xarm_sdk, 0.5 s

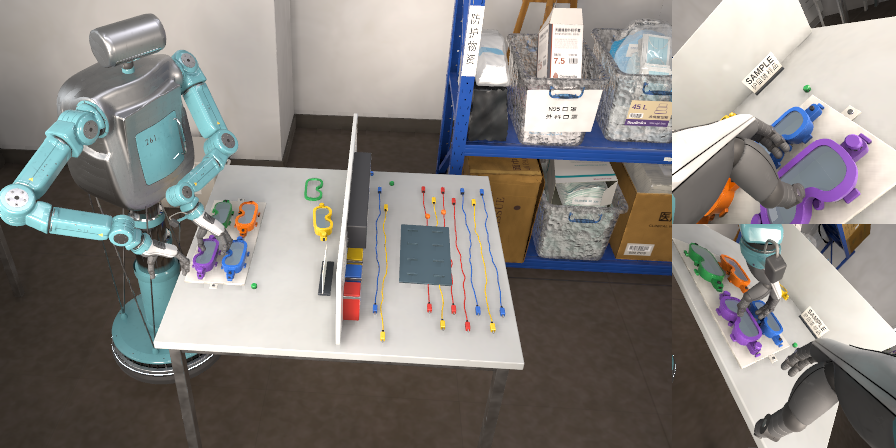R 359 -302 103, 0 0 -100, 70 71 0, 78, tips 15 0 125, 22 93 126, 4 93 126. L 370 -95 49, -6 -4 -100, -91 -40 8, 50, tips 13 -15 123, 21 -79 126, 4 -80 125. Base. Camera 1547 -1473 1483, -37 71 -60, 88 47 1
right.set_servo_cartesian([359.1, -301.8, 102.8, -179.9, -0.1, 135.4])
right.set_gripper_position(691)
right.move_thumb(15.4, 0.1, 124.6)
right.move_index(21.6, 93.1, 125.9)
right.move_middle(3.7, 93.1, 125.7)
left.set_servo_cartesian([369.8, -94.9, 49.2, 175.6, -0.7, -66.3])
left.set_gripper_position(441)
left.move_thumb(13.1, -14.6, 123.3)
left.move_index(21.2, -79.5, 125.6)
left.move_middle(4.1, -79.5, 125.2)
base.move(0.0, 0.0, 0.0)

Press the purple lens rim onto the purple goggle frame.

right.set_servo_cartesian([360.2, -302.4, 102.7, -179.9, -0.1, 135.4])
right.set_gripper_position(687)
right.move_thumb(15.5, 0.7, 124.6)
right.move_index(21.5, 92.5, 125.9)
right.move_middle(3.8, 93.3, 125.8)
left.set_servo_cartesian([368.6, -92.0, 64.1, 177.2, 0.1, -66.1])
left.set_gripper_position(452)
left.move_thumb(16.1, -13.6, 124.5)
left.move_index(21.1, -79.2, 125.6)
left.move_middle(4.0, -78.9, 125.2)
